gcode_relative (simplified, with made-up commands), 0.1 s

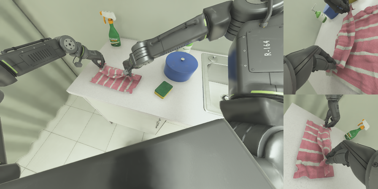R 496 -50 992, 1 0 -100, 92 40 1, 0, tips 12 33 106, 21 41 105, 7 43 106, -8 36 47, -18 35 43. L 627 105 973, 18 5 -98, -27 96 0, 0, tips 13 -33 106, 20 -43 106, 6 -44 107, -9 -36 47, -18 -35 43. Camera 120 -17 1389, 50 -14 -86, -26 -97 0

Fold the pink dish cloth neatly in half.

T1 G91 G1 X-3.9 Y2.9 Z-10.6 A-0.1 B-0.3 C-2.0 S0.0
T2 G91 G1 X-2.4 Y1.3 Z-7.4 A-0.7 B1.8 C1.7 S0.0
